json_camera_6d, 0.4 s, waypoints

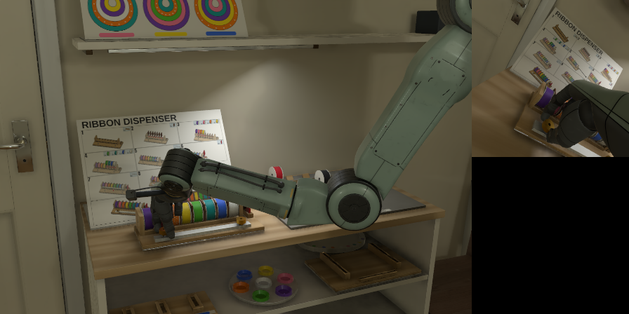R -173 173 1182, -5 88 46, -25 -46 85, 1, tips 6 41 149, 34 69 150, 8 53 84, -13 50 76. Base. Camera 542, 0 -96 -28
{"arm": {"position": [-0.173, 0.173, 1.182], "rotation": [-0.968, 0.071, -0.240, -0.245, -0.462, 0.852], "gripper": 0.001, "thumb": [0.006, 0.041, 0.149], "index": [0.034, 0.069, 0.150], "middle": [0.008, 0.053, 0.084], "ring": [-0.013, 0.050, 0.076]}, "base": [0.000, 0.000, 0.000]}

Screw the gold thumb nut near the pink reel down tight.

{"arm": {"position": [-0.174, 0.173, 1.183], "rotation": [-0.968, 0.069, -0.240, -0.245, -0.462, 0.852], "gripper": 0.000, "thumb": [0.021, 0.048, 0.146], "index": [0.024, 0.064, 0.147], "middle": [0.008, 0.053, 0.084], "ring": [-0.013, 0.050, 0.076]}, "base": [0.000, 0.000, -0.001]}
